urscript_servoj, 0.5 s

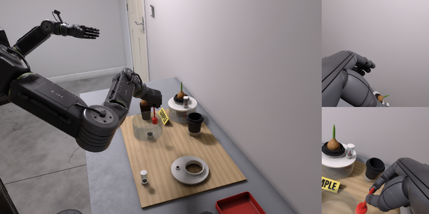R joints 42 56 -57 113 26 -70 96, 549 -242 197, 21 29 -93, 83 -56 2, 0, tips 13 32 104, 14 48 105, 5 37 60, -8 34 53, -18 33 48. L joints 11 49 2 119 79 -43 83, 528 218 418, 27 -96 -3, -93 -27 27, 81, tips 13 10 103, 18 -89 104, 3 -89 105, -11 -90 102, -24 -88 86. Torso joints 896. Base. Camera 22 -961 746, 52 67 -53, 77 -63 -4
servoj([0.7309, 0.9765, -0.9918, 1.9647, 0.4557, -1.2151, 1.6772]) # right
rq_move(255) # right
set_thumb([0.013, 0.032, 0.104]) # right
set_index([0.014, 0.048, 0.105]) # right
set_middle([0.005, 0.037, 0.060]) # right
set_ring([-0.008, 0.034, 0.053]) # right
set_little([-0.018, 0.033, 0.048]) # right
servoj([0.1974, 0.8513, 0.0362, 2.0799, 1.3795, -0.7587, 1.4487]) # left
rq_move(0) # left
set_thumb([0.013, 0.010, 0.103]) # left
set_index([0.018, -0.089, 0.104]) # left
set_middle([0.003, -0.089, 0.105]) # left
set_ring([-0.011, -0.090, 0.102]) # left
set_little([-0.024, -0.088, 0.086]) # left
set_torso([0.896])
set_base([0.000, 0.000, 0.0000])

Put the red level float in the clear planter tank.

servoj([0.7321, 0.9667, -1.0354, 2.0061, 0.4432, -1.1997, 1.6786]) # right
set_thumb([0.013, 0.034, 0.104]) # right
set_index([0.014, 0.046, 0.105]) # right
servoj([0.1977, 0.8516, 0.0363, 2.0802, 1.3789, -0.7589, 1.4497]) # left
set_base([0.000, 0.000, 0.0001])
